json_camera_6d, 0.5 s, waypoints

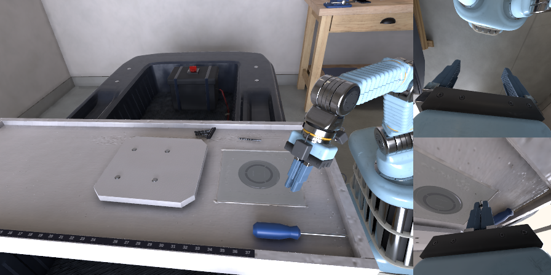R 208 111 631, -27 90 36, 58 44 -68, 6. L 819 -76 585, 7 80 59, 99 2 -14, 94. Camera 1298, -7 -81 -59
{"right": {"position": [0.208, 0.111, 0.631], "rotation": [0.770, -0.025, 0.638, 0.580, 0.443, -0.683], "gripper": 0.006}, "left": {"position": [0.819, -0.076, 0.585], "rotation": [0.127, -0.593, 0.795, 0.990, 0.021, -0.143], "gripper": 0.094}}

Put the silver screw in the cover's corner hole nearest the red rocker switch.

{"right": {"position": [0.206, 0.109, 0.646], "rotation": [0.782, -0.025, 0.622, 0.565, 0.449, -0.692], "gripper": 0.004}, "left": {"position": [0.819, -0.075, 0.585], "rotation": [0.127, -0.592, 0.796, 0.990, 0.022, -0.142], "gripper": 0.094}}
